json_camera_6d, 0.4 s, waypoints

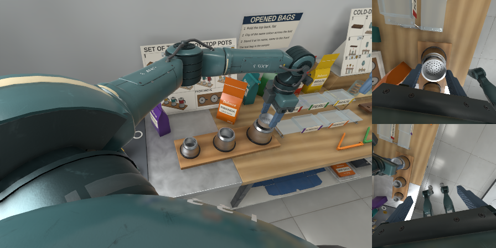R 355 -35 253, 0 68 73, 71 52 -48, 110. L 295 -25 587, 1 67 74, 8 74 -67, 59. Base. Head 45 47. Camera 537, 0 -68 -73
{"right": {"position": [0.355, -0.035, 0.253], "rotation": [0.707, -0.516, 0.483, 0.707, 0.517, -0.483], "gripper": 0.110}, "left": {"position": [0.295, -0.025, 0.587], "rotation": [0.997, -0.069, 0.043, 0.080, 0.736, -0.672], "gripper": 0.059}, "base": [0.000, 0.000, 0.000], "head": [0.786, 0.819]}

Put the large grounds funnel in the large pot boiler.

{"right": {"position": [0.355, -0.035, 0.253], "rotation": [0.707, -0.516, 0.483, 0.707, 0.517, -0.483], "gripper": 0.110}, "left": {"position": [0.294, -0.020, 0.594], "rotation": [0.997, -0.069, 0.043, 0.080, 0.736, -0.672], "gripper": 0.053}, "base": [0.000, 0.000, 0.000], "head": [0.785, 0.818]}
